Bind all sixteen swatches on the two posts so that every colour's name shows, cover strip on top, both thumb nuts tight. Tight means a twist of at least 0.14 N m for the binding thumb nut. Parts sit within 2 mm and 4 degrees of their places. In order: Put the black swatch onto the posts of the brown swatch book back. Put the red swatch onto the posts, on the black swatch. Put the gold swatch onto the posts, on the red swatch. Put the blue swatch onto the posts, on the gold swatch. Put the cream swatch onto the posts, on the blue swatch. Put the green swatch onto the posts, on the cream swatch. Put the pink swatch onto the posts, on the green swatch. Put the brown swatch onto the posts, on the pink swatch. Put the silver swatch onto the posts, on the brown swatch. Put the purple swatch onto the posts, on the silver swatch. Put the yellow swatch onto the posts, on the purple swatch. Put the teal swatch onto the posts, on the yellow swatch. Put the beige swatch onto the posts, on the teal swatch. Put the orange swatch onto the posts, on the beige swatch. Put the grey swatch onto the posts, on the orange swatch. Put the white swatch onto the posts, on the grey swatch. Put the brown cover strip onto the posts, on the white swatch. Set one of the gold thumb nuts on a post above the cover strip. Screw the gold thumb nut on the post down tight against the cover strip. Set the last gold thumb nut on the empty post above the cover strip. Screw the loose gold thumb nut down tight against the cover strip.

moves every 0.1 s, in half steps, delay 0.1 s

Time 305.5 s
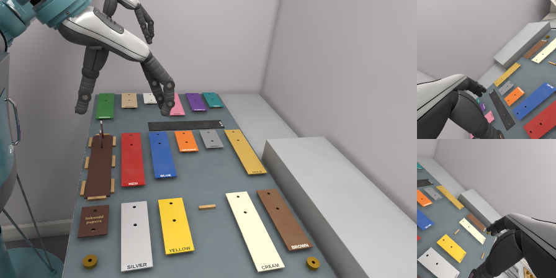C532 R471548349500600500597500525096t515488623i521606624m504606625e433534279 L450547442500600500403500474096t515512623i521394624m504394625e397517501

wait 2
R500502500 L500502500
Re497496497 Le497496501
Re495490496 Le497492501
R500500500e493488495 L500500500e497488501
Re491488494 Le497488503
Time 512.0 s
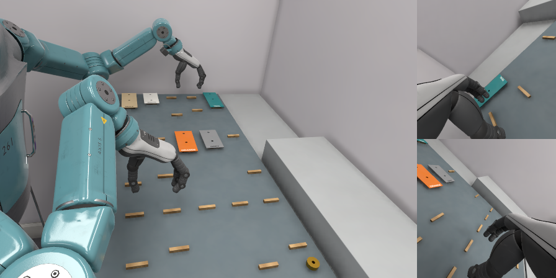C532 R481600366500600500597500525065t516507624i522587626m504587625e466577291 L489605519500600500403500476066t515494624i521413626m504413626e405592501

L514502503
L529504507
L543504511
L555506513
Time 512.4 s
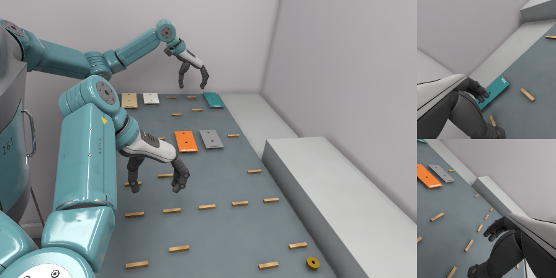C532 R481600366500600500597500525065t516507624i522587626m504587625e466577291 L493606520500600500403500476066t515494624i521413626m504413626e407591500

L566506517
L573508518
L566512517
L552516514
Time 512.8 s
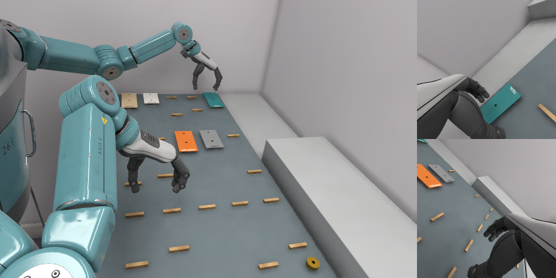C532 R481601366500600500597500525065t516507624i522587626m504587625e466577291 L507607523500600499403499476066t515494624i521413626m504413626e419583495

L533518509503498499500
L516520504
L506514502
hold
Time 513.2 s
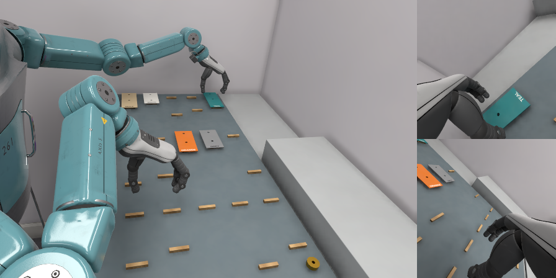C532 R481601366500600500597500525065t516507624i522587626m504587625e466577291 L513611525500600500403500475066t515494624i521413626m504413626e426577491

hold
hold
L500512500
L502526501
L503532499
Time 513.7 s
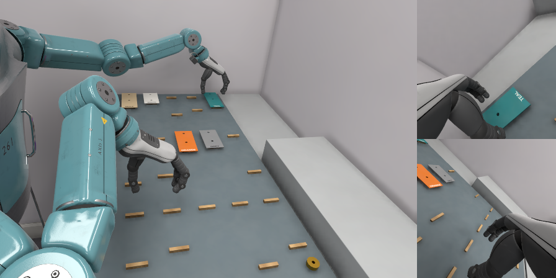C532 R481600365500600500597500525065t516507624i522587626m504587625e466577291 L513612525500600500403500475066t515494624i521413626m504413626e426577490

L503530499
L500528500
L500524500
L500514500
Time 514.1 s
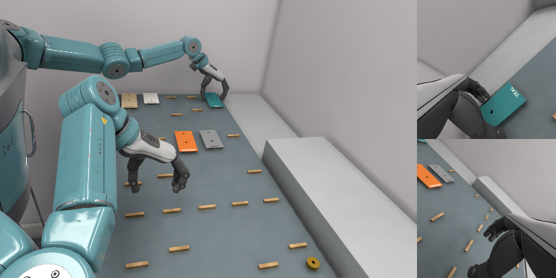C532 R481601365500600500597500525065t516507624i522587626m504587625e466577291 L514618525500600500403500475066t515494624i521413626m504413626e426580490

hold
Li500500499
hold
Lt501492500i500505500
Lt501491500i500506500m500505500
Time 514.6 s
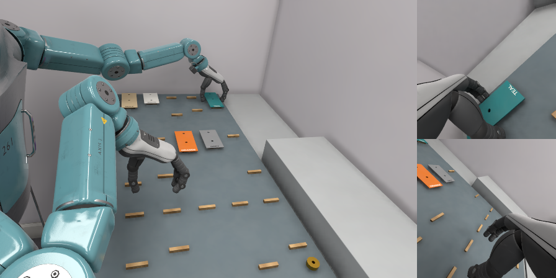C532 R481601365500600500597500525065t516507624i522587626m504587625e466577291 L514620525500600500403501475065t515494624i521413625m504413625e426580489

Lt501491500
Li500505500
Lt500493500i500505500
Lt500492500
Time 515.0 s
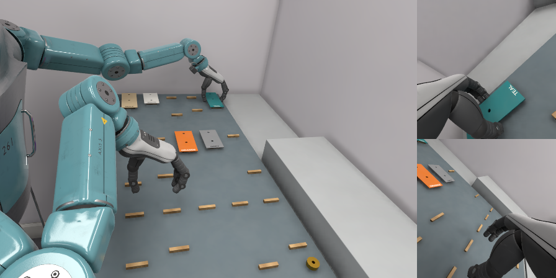C532 R481601365500600500597500525065t516507624i522587626m504587625e466577291 L514620525501600500403501475054t516486624i521418625m504415625e426580489

Lm500502500
hold
Lm500502500
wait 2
L500488500
L499474497
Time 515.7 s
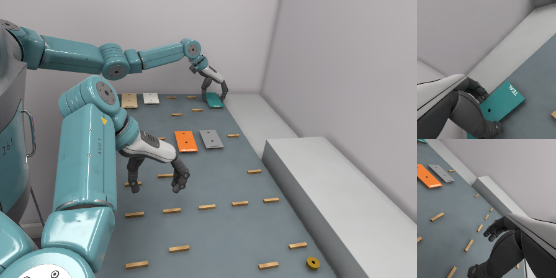C532 R481601365500600500597500525065t516507624i522587626m504587625e466577291 L514620525500600500403500475052t516485625i521418626m504416626e426580489

L493456491t500497499
L481452477t499497499m500503500
L463464458t499497499
L449484437t500495500m500503500
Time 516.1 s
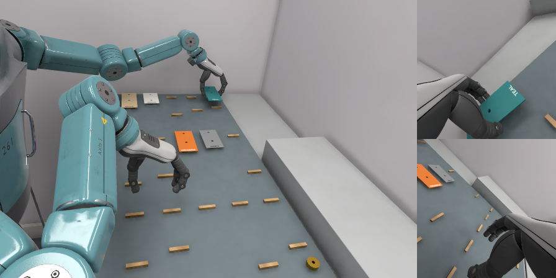C532 R481600366500600500597500525065t516507624i522587626m504587625e466577291 L511611521500600500403500475053t516486624i521419626m504418626e424582491

L444494431t500492500
L445498431m500503500
L451500440
L461500452
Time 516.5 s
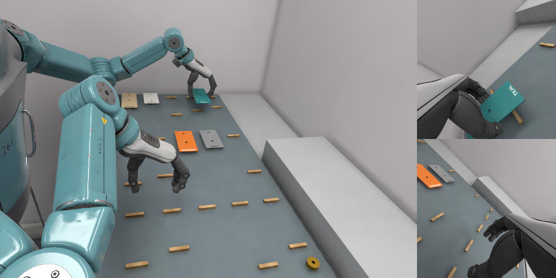C532 R481601365500600500597500525065t516507624i522587626m504587625e466577291 L499610507501600501403501475052t515486625i521419626m504418626e413594494

L473500466
L481500477
L490500487
hold
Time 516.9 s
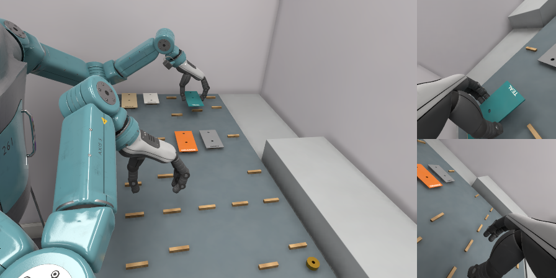C532 R481601365500600500597500525065t516507624i522587626m504587625e466577291 L494609500500600500403501475052t515486625i521419626m504418626e409598494

hold
hold
L500502500
R500502500
Le495492502
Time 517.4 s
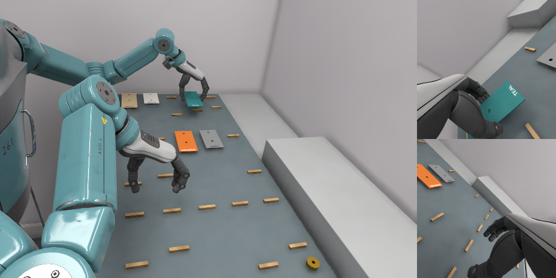C532 R481601366500600500597500525065t516507624i522587626m504587625e466577291 L494610500500600500403500475052t515486625i521419626m504418626e408599494

hold
Re488490493 Le493486497
Re484486492 Le490482492
Re482484491 L500502500e488478491
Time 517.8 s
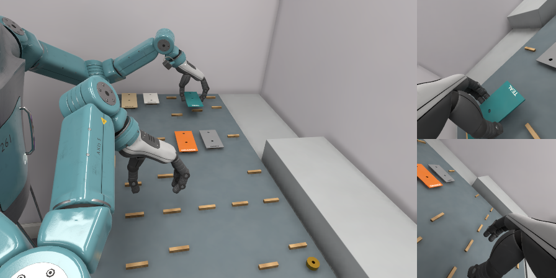C532 R481601366500600500597500525065t516507624i522587626m504587625e465576290 L494609500500600500403500475052t515486625i521419626m504418626e407597494

Re482484491 Le488480491
R502504501e482482491 Le489478489
Re480478490 Le489474489
Re478476491 Le487470489
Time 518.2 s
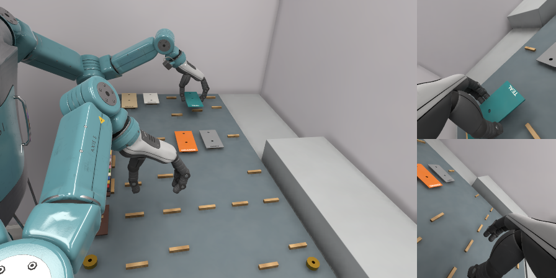C532 R481601366500600500597500524065t516507624i522587626m504587625e461572289 L494610500500600500403500475052t515486625i521419626m504418626e405592492

Re478476491 Le488468487
Re478474491 Le488468487
R500500500502500501500e477472493 Le490466487
Re477472493 Le491466486
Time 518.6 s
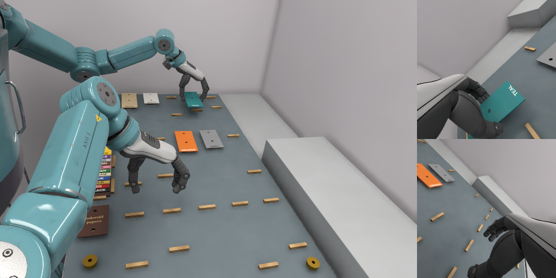C532 R481601366500600500597500525065t516507624i522587626m504587625e456567287 L494610500500600500403500475052t515486625i521419626m504418626e402585490

Re478472496 Le491464486
Re480472496 Le492464486
Re482472497 Le495464485
Re483472500 L500500500e495464485
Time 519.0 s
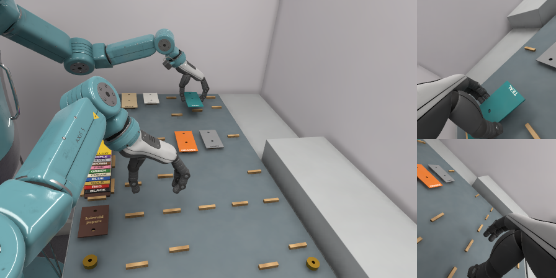C532 R481601366499600500597501525065t516507624i522587626m504587625e452560286 L494610500500600500403500475052t515486625i521419626m504418626e400578487

Re483472500 Le495462485
Re483472500 Le497460486
Re483472500 Le498460484
Re484470502 Le500460485
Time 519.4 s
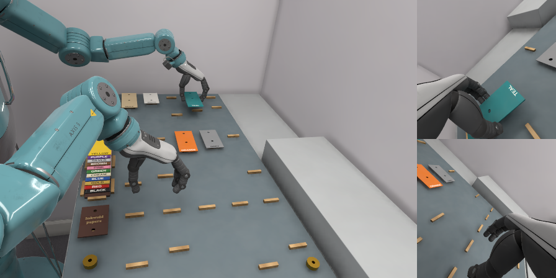C532 R481601366500600500597500525065t516507624i522587626m504587625e448554286 L494610500500600500403500475052t515486625i521419626m504418626e399569483

Re486470503 Le501458486
Re486472503 Le502458484
R500498500e488476504 L500498500e503464486
Re490480503 Le504470489
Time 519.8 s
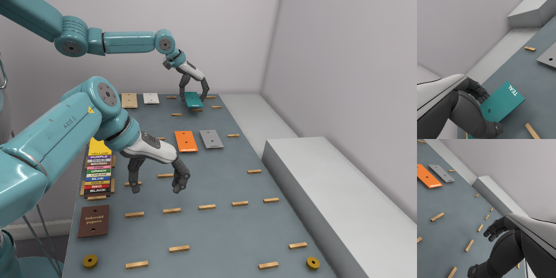C532 R481601366500600500597500525065t516507624i522587626m504587625e445548287 L494610500500600500403500475052t515486625i521419626m504418626e400561480

Re492482503 Le504474491
R500498500e493486502 Le504476491
Re495488502 L500498500e503480493
Le502486494
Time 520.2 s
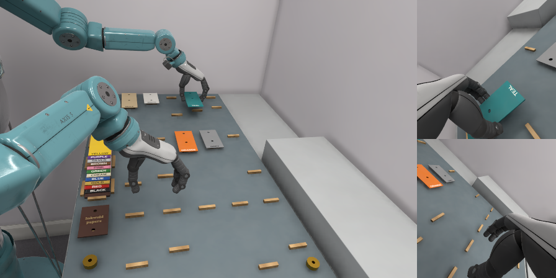C532 R481601366500600500597500525065t516507624i522587626m504587625e443544287 L494610500500600500403500475052t515486625i521419626m504418626e401554478

L500496500
hold
hold
hold
L498498499
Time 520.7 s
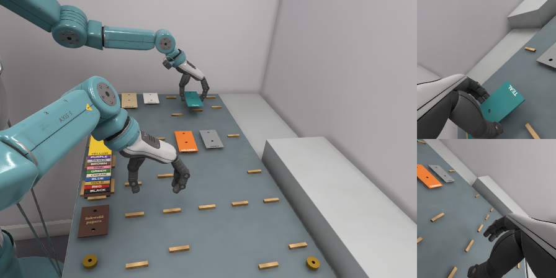C532 R481601366500600500597500525065t516507624i522587626m504587625e442543288 L494609500500600500403500475052t515486625i521419626m504418626e401553477

L494490493
L487482484
L473482466
L457488446
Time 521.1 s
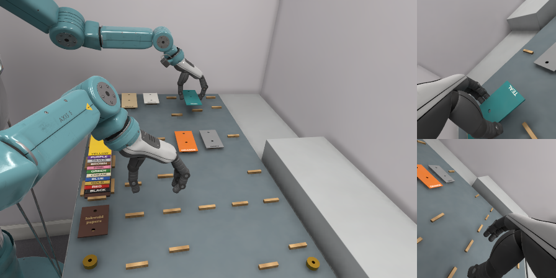C532 R481601366500600500597500525065t516507624i522587626m504587625e442543288 L492607497500600500403500475052t515486625i521419626m504418626e398554478

L442492430
L435492419
L430492415
L429492412
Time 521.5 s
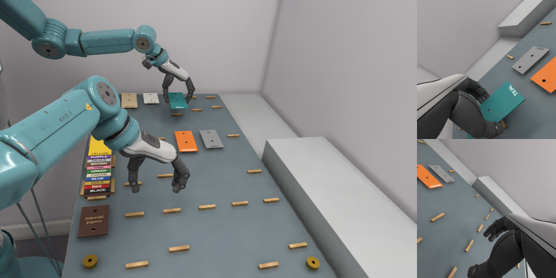C532 R481601366500600500597500525065t516507624i522587626m504587625e442543288 L479605482501600501403501475052t515486625i521419626m504418626e385563478

L427492411
L429490412499498502500
L430492410
L430492410
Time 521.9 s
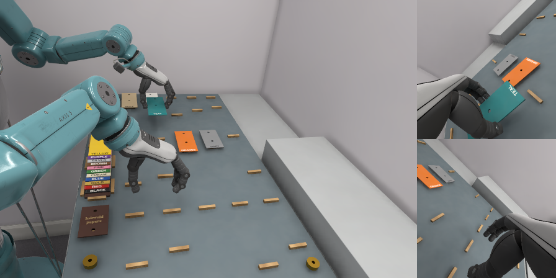C532 R481601366500600500597500525065t516507624i522587626m504587625e442543288 L464603463501600501403501474052t515486625i521419626m504418626e372570475

L429492412
L429492412
L430492410
L432492415e465512465
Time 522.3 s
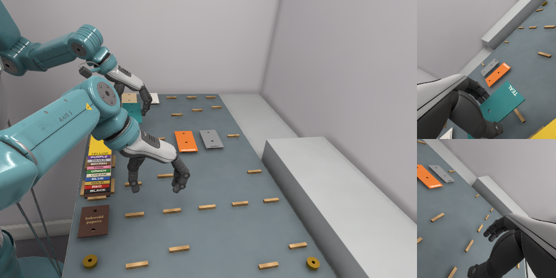C532 R481601366500600500597500525065t516507624i522587626m504587625e442543288 L448601444501600500403501474052t515486625i521419626m504418626e362575468

L439492425
L448494436500500500500
L461502452
L475512466
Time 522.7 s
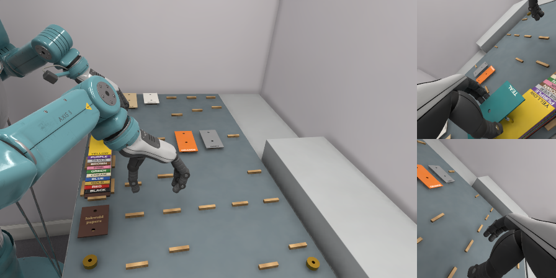C532 R481601366500600500597500525065t516507624i522587626m504587625e442543288 L436600429501600500403501474052t515486625i521419626m504418626e355578460

L486520482
L493522491
L497514497
hold
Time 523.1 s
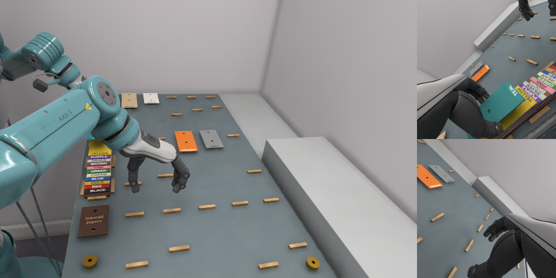C532 R481601366500600500597500525065t516507624i522587626m504587625e442543288 L433604425501600500403501474052t515486625i521419626m504418626e351578458

hold
L503502499504500501500
L503504499506498502500
L503506499
L501506498
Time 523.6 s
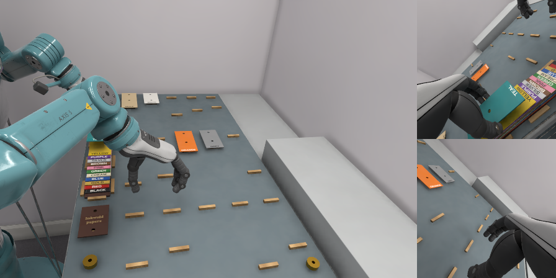C532 R481601366500600500597500525065t516507624i522587626m504587625e442543288 L433604425500600503404500473052t515486625i521419626m504418626e352579457

L500504500
L500504500
L500506500
L500506500
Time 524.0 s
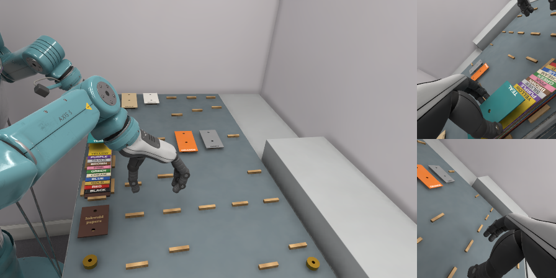C532 R481601366500600500597500525065t516507624i522587626m504587625e442543288 L433605425500600503404500473052t515486625i521419626m504418626e352579457

L500504500
L500504500
hold
hold
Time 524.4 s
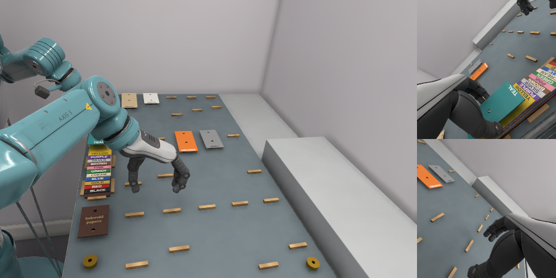C532 R481601366500600500597500525065t516507624i522587626m504587625e442543288 L433606425499600503404500473052t515486625i521419626m504418626e351579457

hold
L500504500
L500510500
L500512500
L500512500
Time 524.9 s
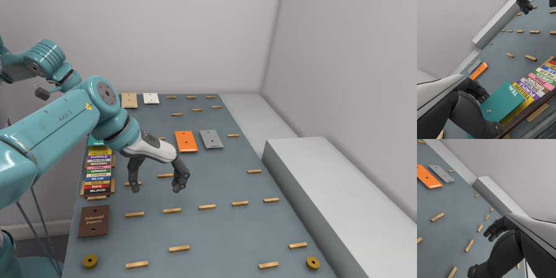C532 R481601366500600500597500525065t516507624i522587626m504587625e442543288 L433608425499600503404500473052t515486625i521419626m504418626e351579457

hold
hold
hold
L499506502
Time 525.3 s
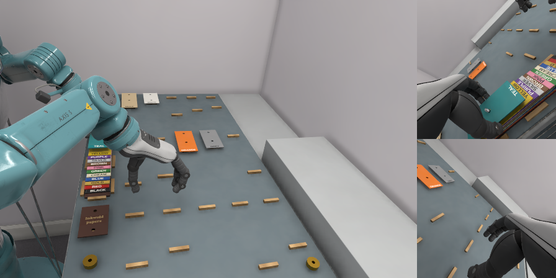C532 R481601366500600500597500525065t516507624i522587626m504587625e442543288 L433609425500600503404500473052t515486625i521419626m504418626e350579457

L499512502
L500514500
L500512500
hold
